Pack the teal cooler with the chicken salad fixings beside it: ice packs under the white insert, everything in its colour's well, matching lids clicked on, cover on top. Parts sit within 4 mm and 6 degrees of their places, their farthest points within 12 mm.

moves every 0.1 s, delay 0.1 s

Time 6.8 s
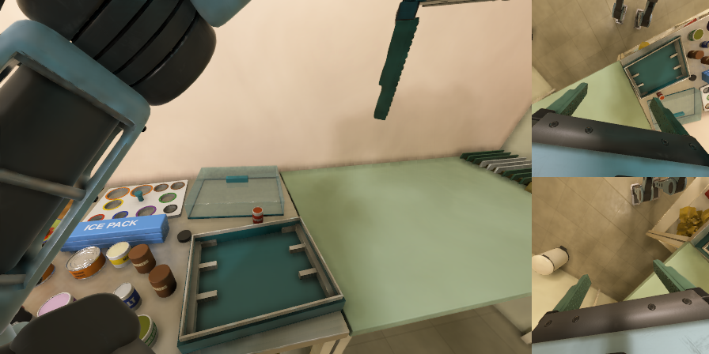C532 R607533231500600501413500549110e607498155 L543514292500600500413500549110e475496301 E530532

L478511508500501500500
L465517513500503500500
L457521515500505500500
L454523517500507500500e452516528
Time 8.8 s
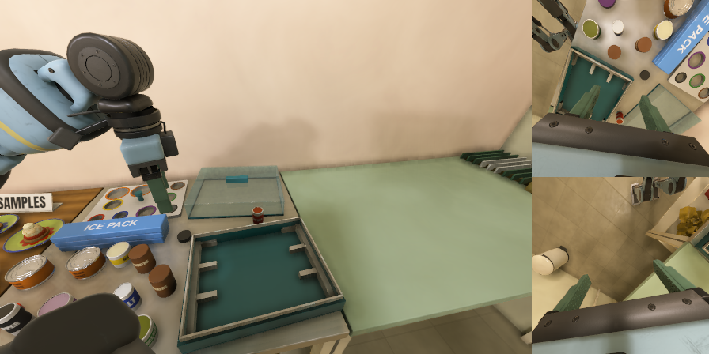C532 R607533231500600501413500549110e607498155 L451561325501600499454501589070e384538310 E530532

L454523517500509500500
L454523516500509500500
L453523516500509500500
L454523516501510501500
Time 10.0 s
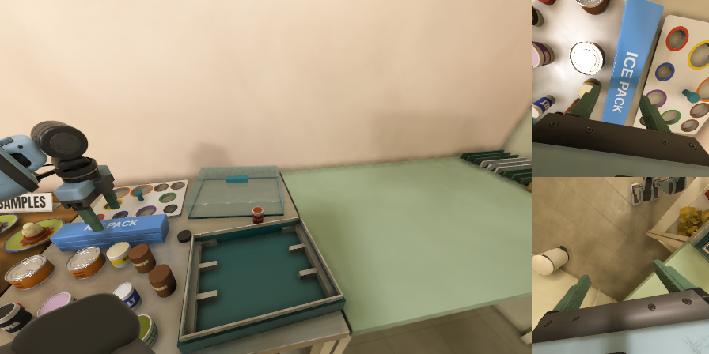C532 R607533231500600501413500549110e607498155 L396594344501600499486501599070e361551277 E530532

hold
hold
hold
hold
L501507501
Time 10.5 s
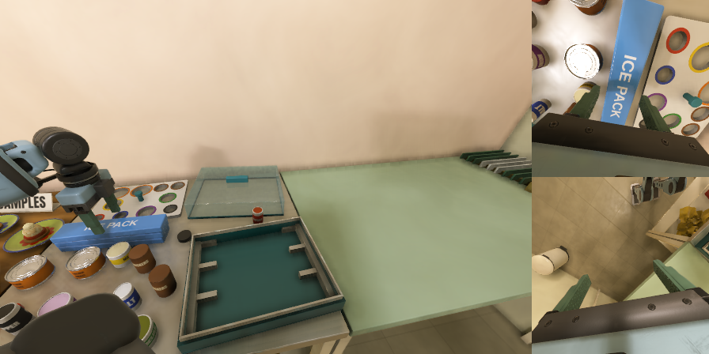C532 R607533231500600501413500549110e607498155 L395595345500600500486500599070e361551276 E530532

L501513501
L500514501
L500511500
L500506500
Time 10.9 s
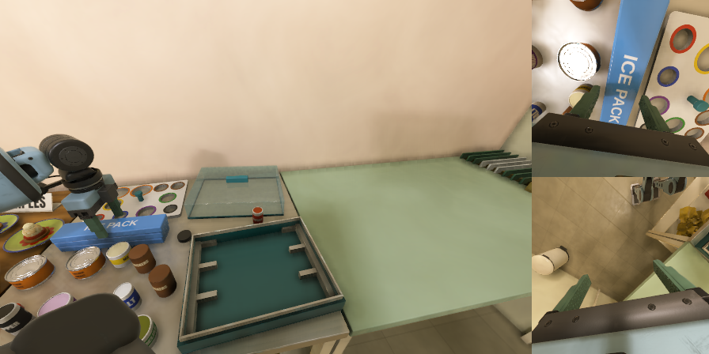C532 R607533231500600501413500549110e607498155 L396600345500600500486500599070e361551276 E530532

hold
hold
L500500500500500501479
hold
hold
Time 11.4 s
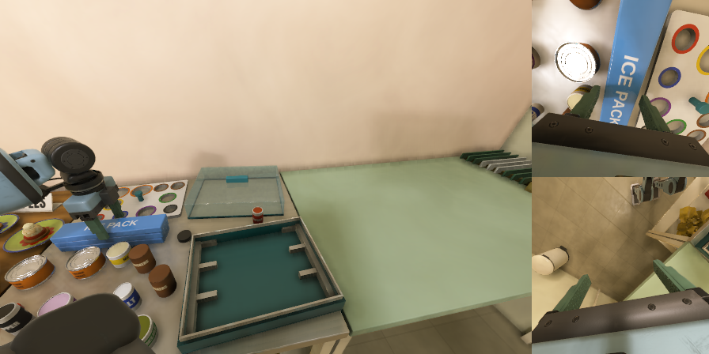C532 R607533231500600501413500549110e607498155 L395601345500600500486500599063e361551276 E530532

hold
L501499500
L506492500500500500492
L514484499
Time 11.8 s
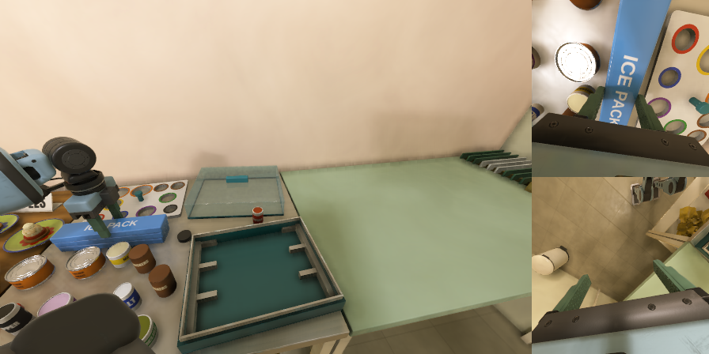C532 R607533231500600501413500549110e607498155 L396601345499600500485500599056e361551276 E530532

L528482497
L542484496
L548488496501499500500
L550491496
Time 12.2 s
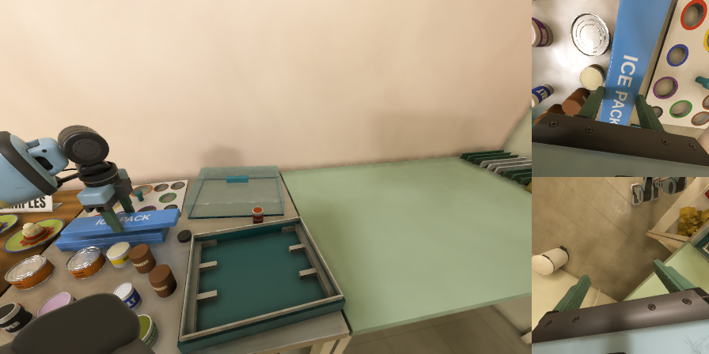C532 R607533231500600501413500549110e607498155 L410594344499600500485500599056e363550282 E530532

L551493495501499500500
L551494495501499500500
L550496495501499500500
L551496495501499499500
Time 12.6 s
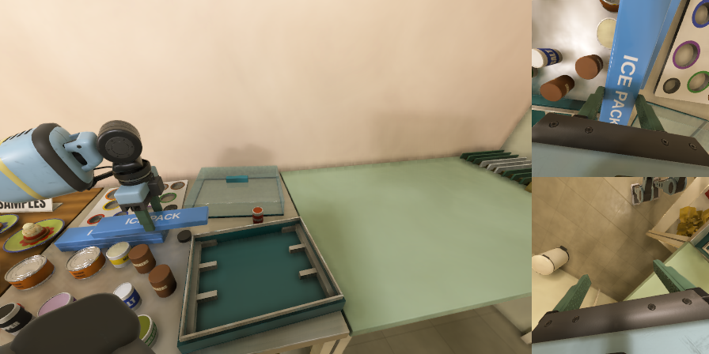C532 R607533231500600501413500549110e607498155 L432592342499600502483498599056e369548294 E530532

Re500500500 L551496495501499499500e527493532
L551496495501499500500
L551495496501498500500
L550497496
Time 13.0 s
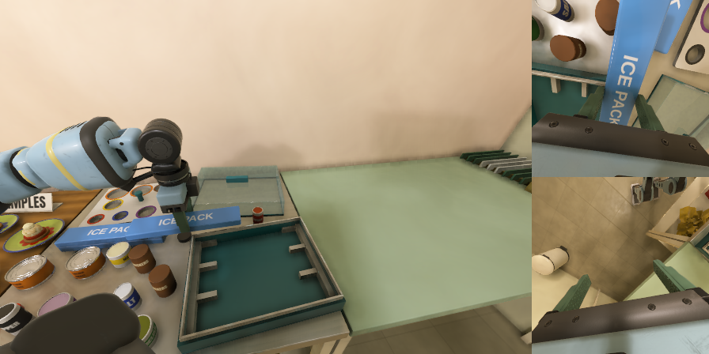C532 R607533231500600501413500549110e607498155 L454590340499600503481497598056e381546308 E530532

L550499496501499500500
L551501495
L550505495501499500500e542495523
L548510495501499499500e542497519
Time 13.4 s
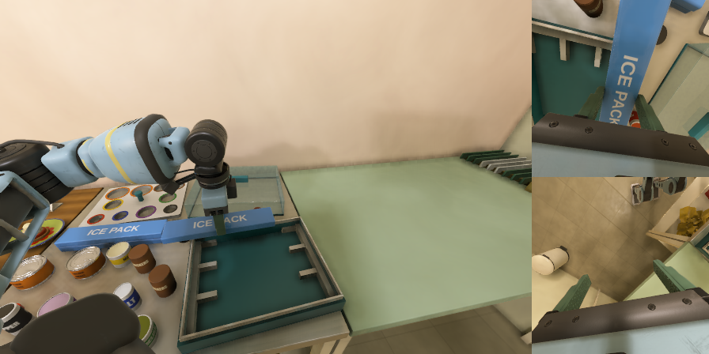C532 R607533231500600501413500549110e607498155 L477591338498600504479496598056e399544321 E530532

L540518496501499499500e535502514
L530524497
L516520499
L505513500
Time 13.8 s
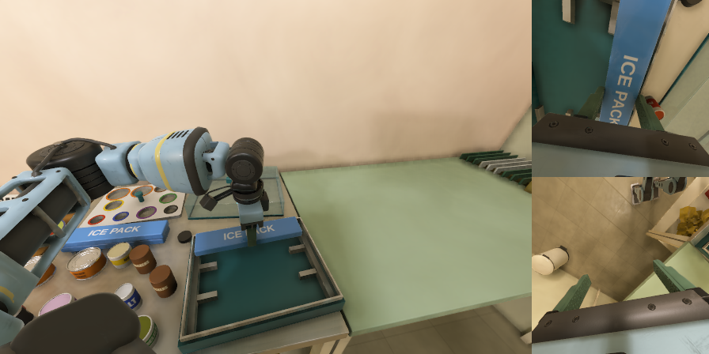C532 R607534231500600501413500549110e607498155 L492600336499600505478495597056e415546328 E530532

L500505500
hold
L500499500
hold
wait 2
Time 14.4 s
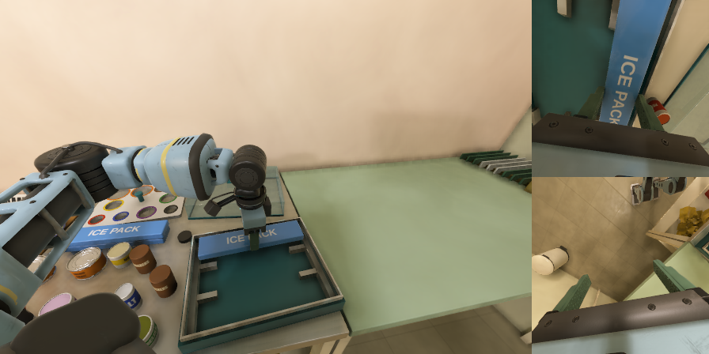C532 R607534231500600501413500549110e607498155 L493602336499600505478495597056e416547328 E530532

L500505500
L499510501501500501500
L499512501
L500511501500500500500
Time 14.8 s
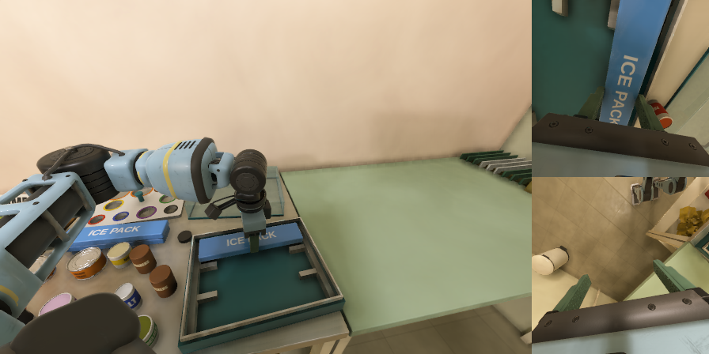C532 R607534231500600501413500549110e607498155 L493605337498600506478494597056e416548329 E530532

L500510500
L500509500
L500505500
hold
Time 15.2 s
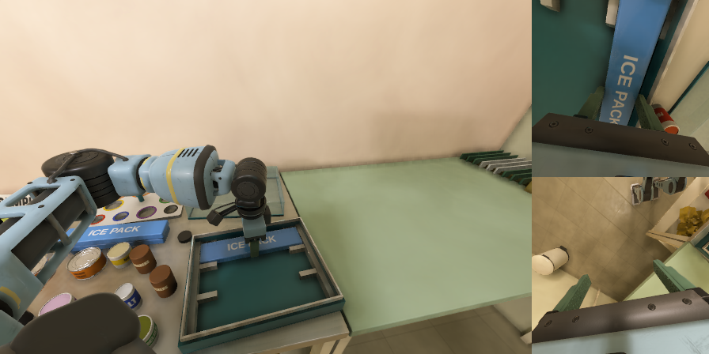C532 R607534231500600501413500549110e607498155 L493610337498600506478494597056e416551329 E530532

hold
L500500500500500500510
L500500500500500500504
L500498501
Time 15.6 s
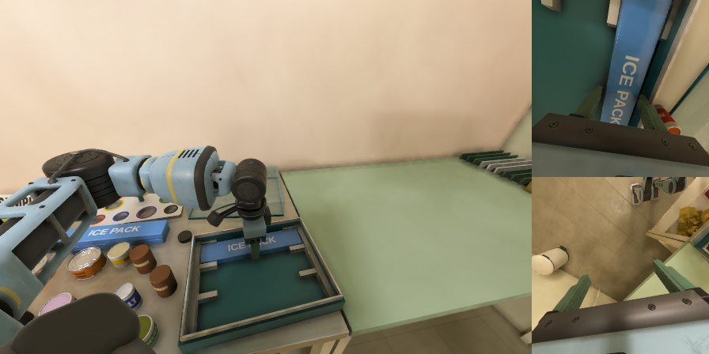C532 R607534231500600501413500549110e607498155 L493610336498600505478495597065e416551329 E530532

L499489502
L497479500
L490468501
L480464502500501500500
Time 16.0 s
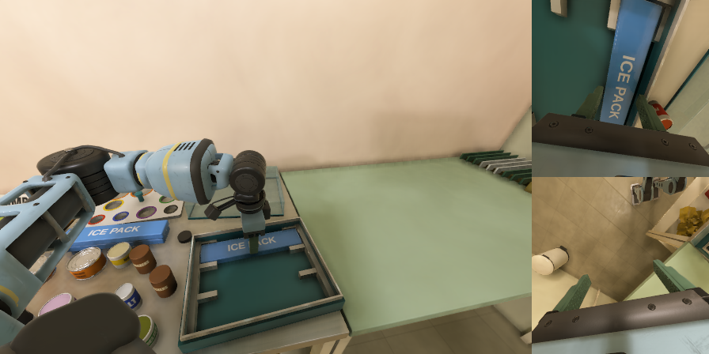C532 R607534231500600501413500549110e607498155 L492604337498600505478494597060e416549328 E530532

L466476503e467490488
L454492504499501500500e458496482
L449501504498501500500e456503478
L449502504499501500500e455504474
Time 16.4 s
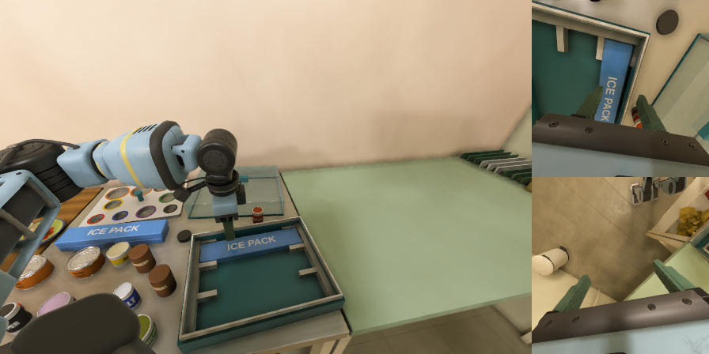C532 R607533231500600501413500549110e607498155 L476594338499600505479495598060e403545323 E530532

L450503504499501500500
L450502504499502500500
L450503504
L449502505499501501500
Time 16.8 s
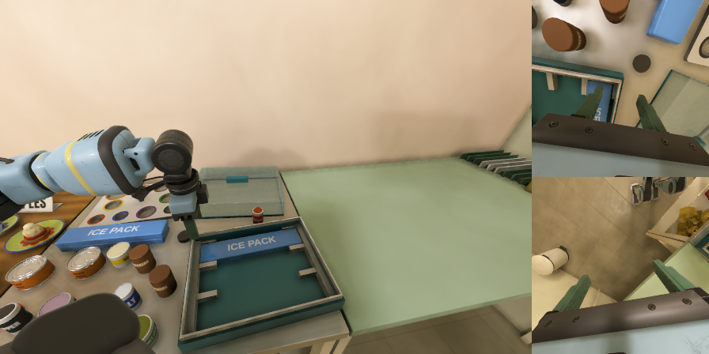C532 R607533231500600501413500549110e607498155 L451596340500600503482497598060e380548307 E530532

L448502505499501501500
L449502504499501500500
L450502504499501500500
L450502504499501500500
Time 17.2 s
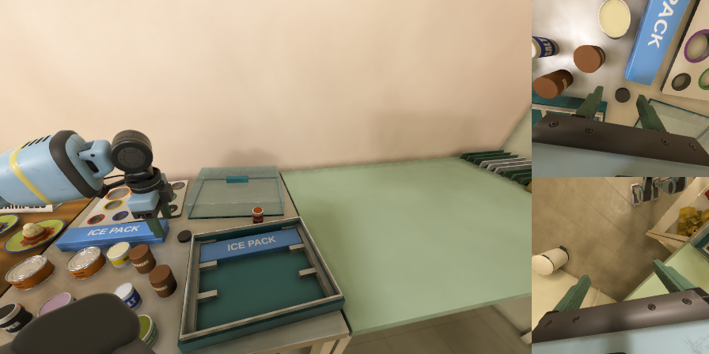C532 R607533231500600501413500549110e607498155 L431597342500600502483498599060e371549296 E530532

L450503504499502500500e483504471
L449503505e485505473
L450503505499501501500e488505477
L454504504
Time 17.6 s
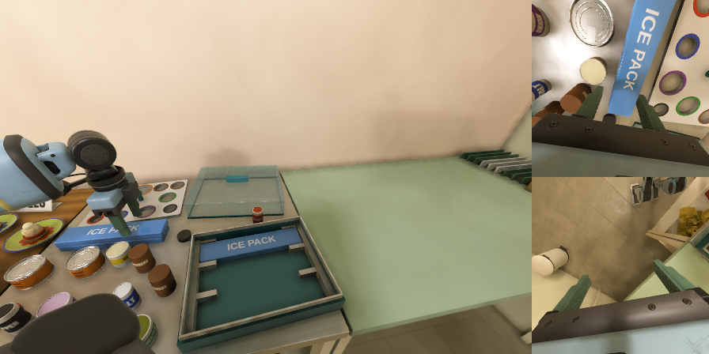C532 R607533231500600501413500549110e607498155 L409597344500600501485499599060e363550283 E530532

L465507503
L478508502500500500500
L490505501
L497502500
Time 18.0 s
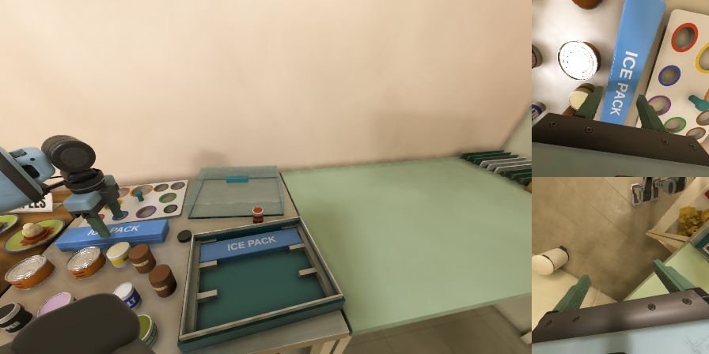C532 R607533231500600501413500549110e607498155 L396600345500600500486500599060e361551276 E530532

hold
hold
hold
L499507501500501500510
L498514501500502500500
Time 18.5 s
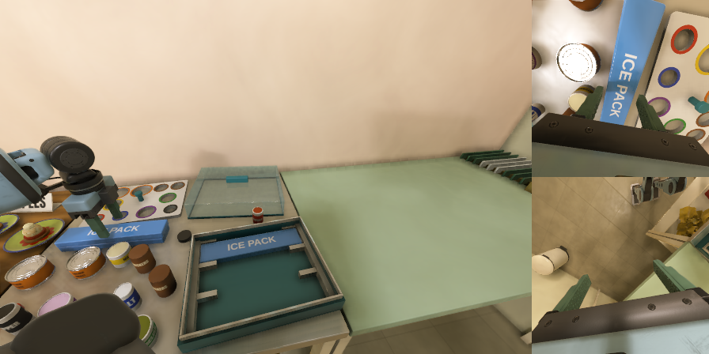C532 R607533231500600501413500549110e607498155 L395601345500600500486500599060e360551276 E530532

L499514500
L499511500
L500506500
hold
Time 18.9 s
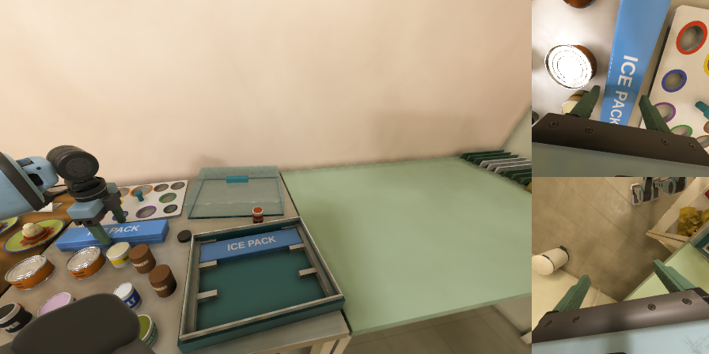C532 R607533231500600501413500549110e607498155 L395607345500600500488500599070e360550276 E530532

hold
hold
L500500500500500500479
hold
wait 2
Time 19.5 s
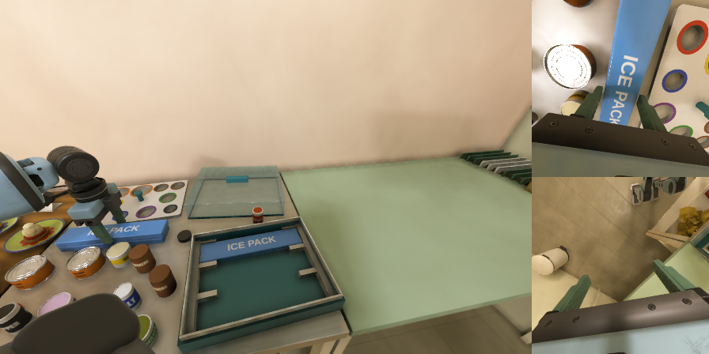C532 R607533231500600501413500549110e607498155 L395607345500600500487500599056e360550276 E530532

hold
L500500500500500500492
L501494499
L504483498
L514474495
L529471489e503502509
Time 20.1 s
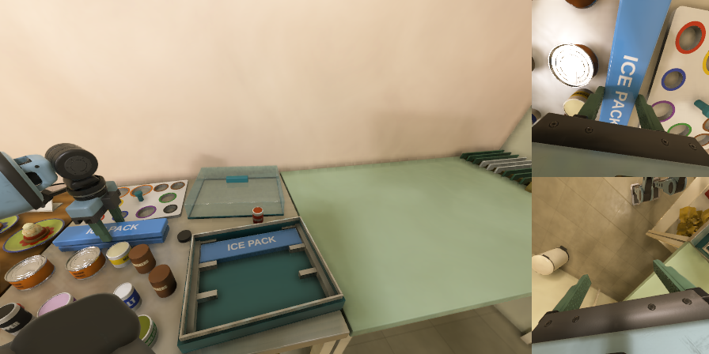C532 R607533231500600501413500549110e607498155 L396602344500600500487500599056e361550276 E530532

L541474484499499500500e505502512
L547482481e506499516
L550490480499498499500e508497519
L551494480499498499500e511497523
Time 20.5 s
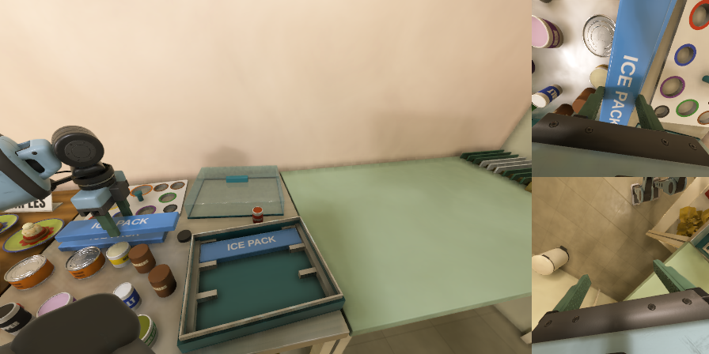C532 R607533231500600501413500549110e607498155 L411593338499600499486501599056e362550280 E530532

L551497479
L551498480499499500500
L552499480498499499500
L551500480498499499500
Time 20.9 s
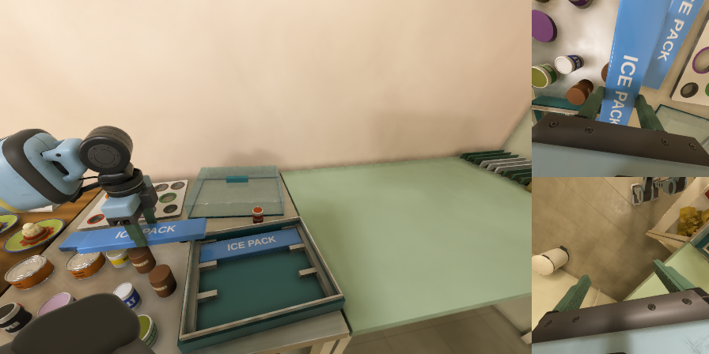C532 R607533231500600501413500549110e607498155 L436592328500600498484502599056e370548295 E530532

L551500480499499499500
L551499480499498500500
Re500500500 L551499480e538492537
L552499480499499499500e543489536
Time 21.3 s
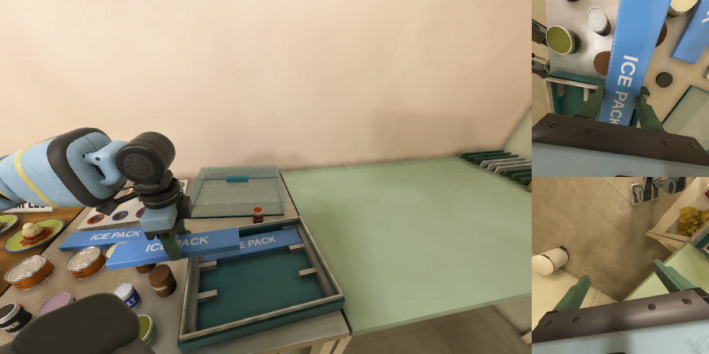C532 R607533231500600501413500549110e607498155 L459592320500600496481504598056e385546312 E530532

L550499480499499499500
L550499480499499499500
L550500480499499499500
L551503480499498499500
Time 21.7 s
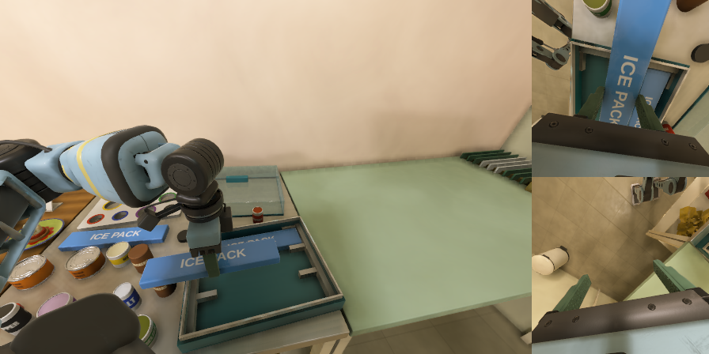C532 R607533231500600501413500549110e607498155 L478591312500600495480505598056e401543322 E530532

L546510482
L536520486e540505511
L523522491e526508506
L511517496e511508503
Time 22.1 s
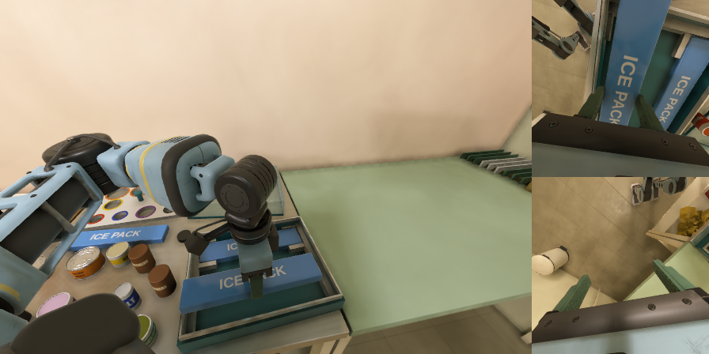C532 R607533231500600501413500549110e606498155 L497596304501600494478506597056e423544330 E530532

L502509500e503504500
Le498501500
hold
hold
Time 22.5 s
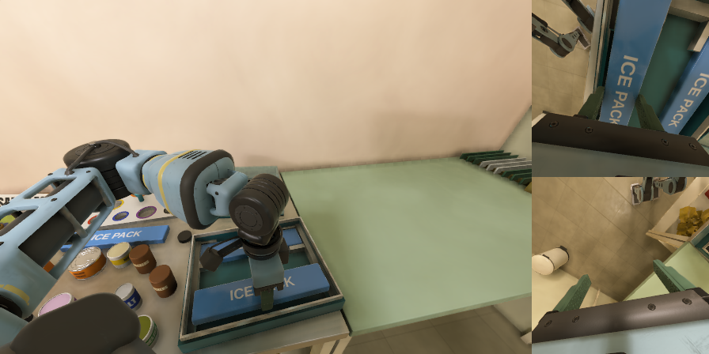C532 R607533231500600501413500549110e607498155 L500602303501600494478506597056e426547331 E530532

hold
hold
L501505499499500500500
L501511498
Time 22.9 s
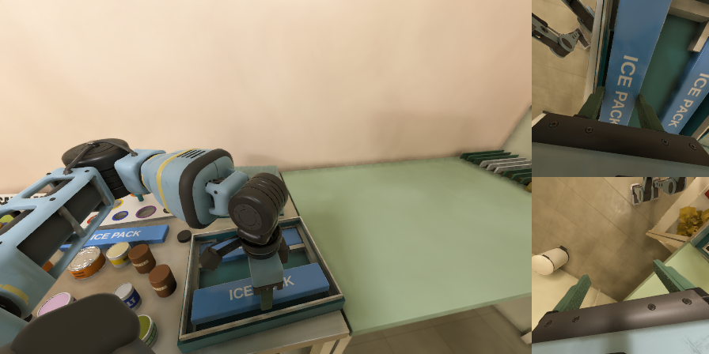C532 R607533231500600501413500549110e607498155 L500602303501600494478506597056e426546331 E530532

L500512498
L500511499
L500510500
L500509500
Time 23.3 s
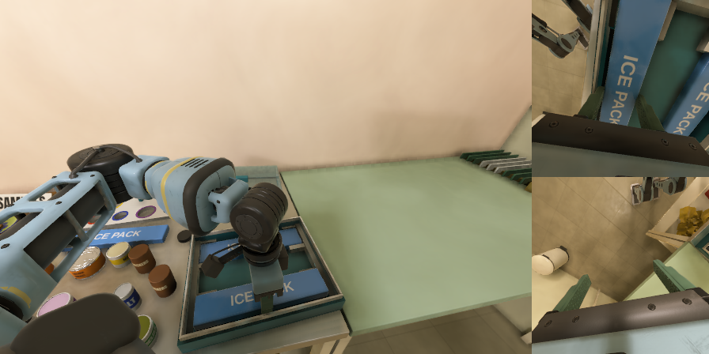C532 R607533231500600501413500549110e607498155 L500607302501600493478507597056e426550331 E530532

L500505500
L500501500
hold
hold
L500500500500500500510
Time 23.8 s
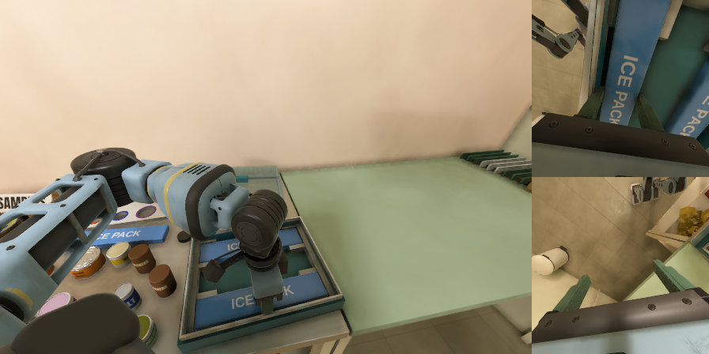C532 R607533231500600501413500549110e607498155 L500609302501600493478507597056e426551331 E530532

L500500500500500500504
hold
hold
L499494500
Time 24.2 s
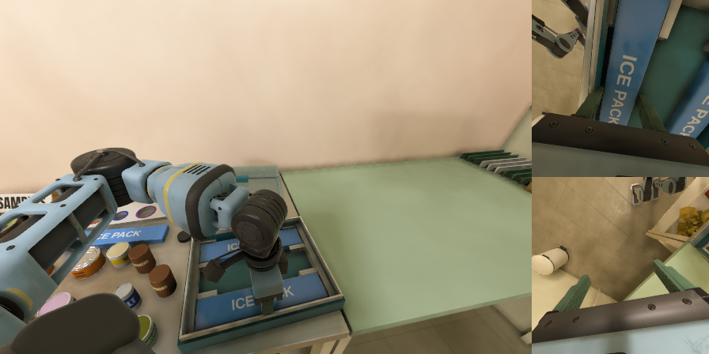C532 R607533231500600501413500549110e607498155 L500609303501600493478507597060e426551331 E530532

L497484501
L488475505e486484497
L474472510
L462476515501500500500
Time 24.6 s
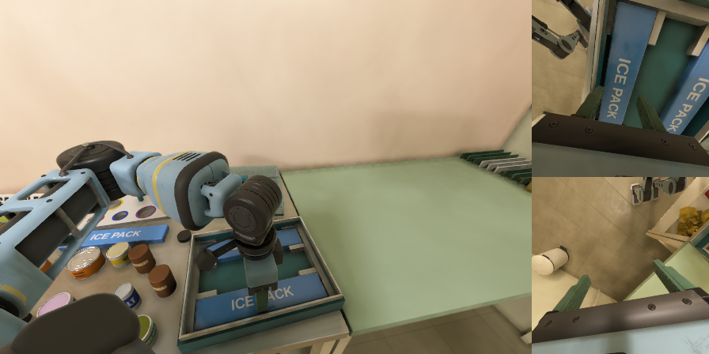C532 R607533231500600501413500549110e607498155 L497602304501600494478507597060e423547330 E530532

L455483517501501501500
L453490519501502501500
L452495520
L452498519501501501500
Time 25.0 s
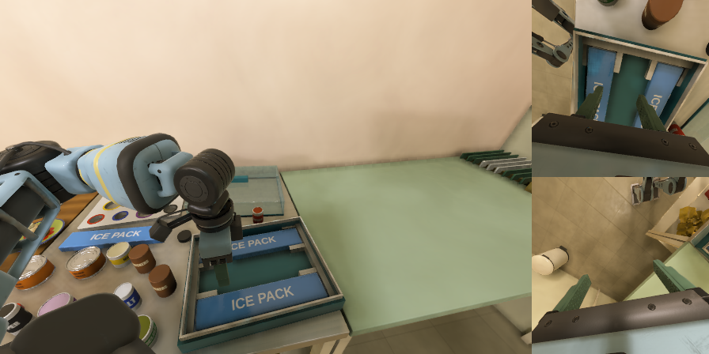C532 R607533231500600501413500549110e607498155 L477595312501600495480505598060e402545323 E530532

L451500519501501501500
L451501520501502501500
L452501520
L452501519501501500500
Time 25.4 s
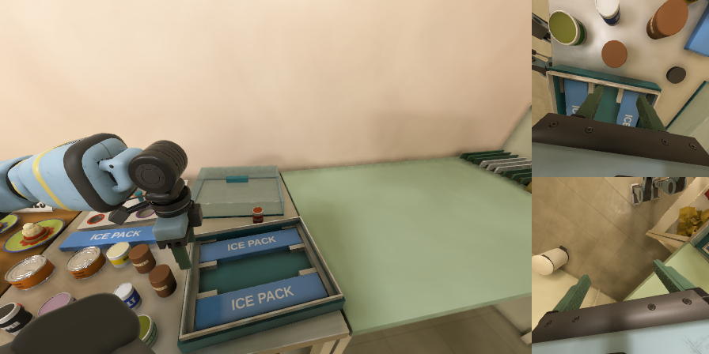C532 R607533231500600501413500549110e607498155 L456595320501600496482504598060e382547309 E530532

L452501519501501500500
L451501520501502501500
L451501520
Re500500500 L452501520501501501500e483505471
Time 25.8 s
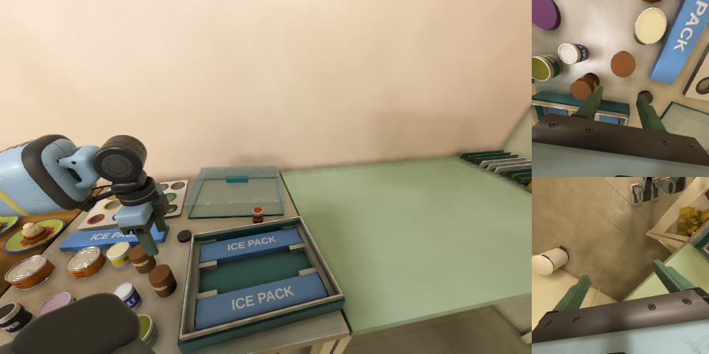C532 R607533231500600501413500549110e607498155 L435595329501600497484503599060e369549293 E530532

L452502519501501501500
L452504520501502500500
L452506520501502500500
L453509519
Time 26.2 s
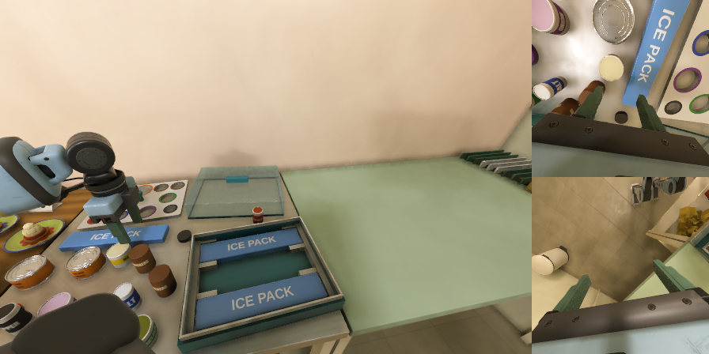C532 R607533231500600501413500549110e607498155 L411597339501600498487502599060e362550280 E530532

L456514518501501501500e494504488
L465518514
L479519509
L491515504
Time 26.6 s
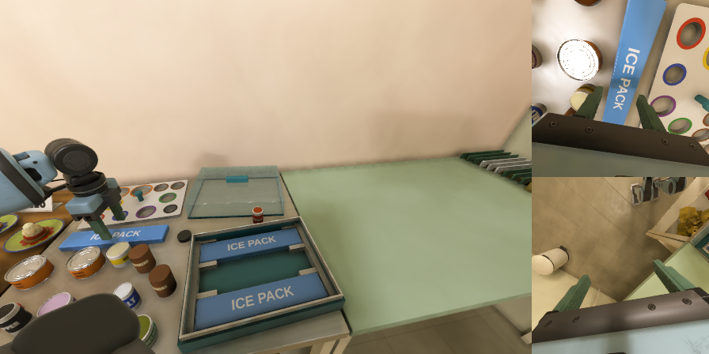C532 R607533231500600501413500549110e607498155 L396604345500600499488501599060e361551276 E530532

L497507501
hold
L500500500
hold
hold
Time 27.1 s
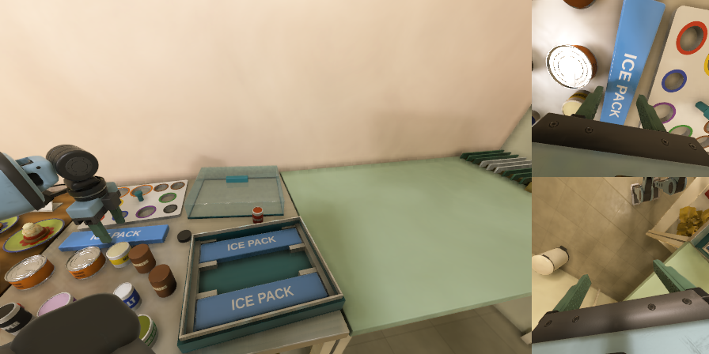C532 R607533231500600501413500549110e607498155 L395606345500600499488501599060e360551276 E530532

L500507500501501500510
L499513500
L498513500500501500500
L499510500
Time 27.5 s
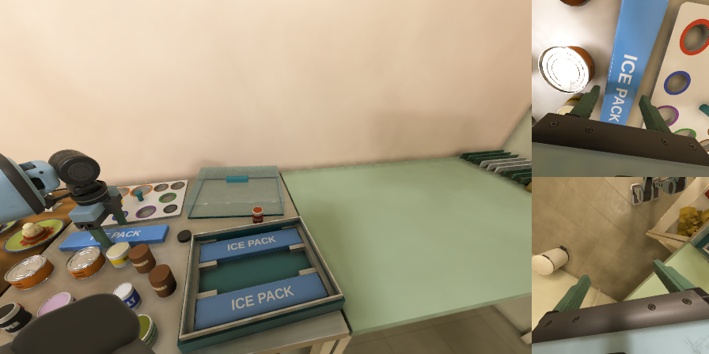C532 R607533231500600501413500549110e607498155 L394610345500600500489500599070e360551276 E530532

L500506500
hold
hold
L500500500500500500479
hold
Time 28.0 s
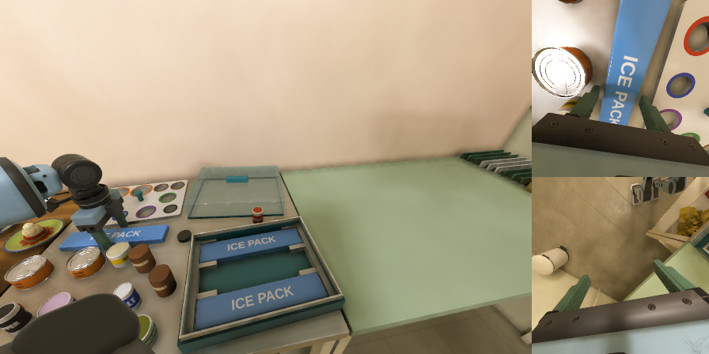C532 R607533231500600501413500549110e607498155 L394611345500600500489500599070e360551276 E530532

hold
hold
L500498500
L501488500500500500492
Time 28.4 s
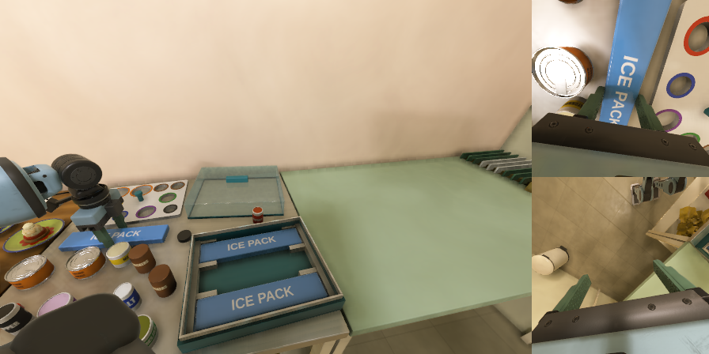C532 R607533231500600501413500549110e607498155 L394611345500600500489500599056e360551276 E530532

L504475499
L513463496
L524458494500499500500
L537466491500498500500
